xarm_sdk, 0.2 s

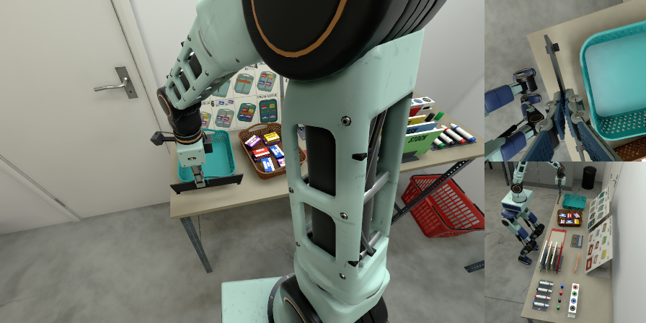R 380 224 103, 1 0 -100, 99 11 1, 3. Base. Camera -2 128 614, 66 -6 -75, -9 -100 0
arm.set_servo_cartesian([380.1, 223.6, 102.8, 179.6, -0.2, 96.2])
arm.set_gripper_position(17)
base.move(0.0, 0.0, 0.0)

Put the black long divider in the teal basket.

arm.set_servo_cartesian([379.5, 223.6, 128.3, 179.9, -0.1, 96.3])
arm.set_gripper_position(0)
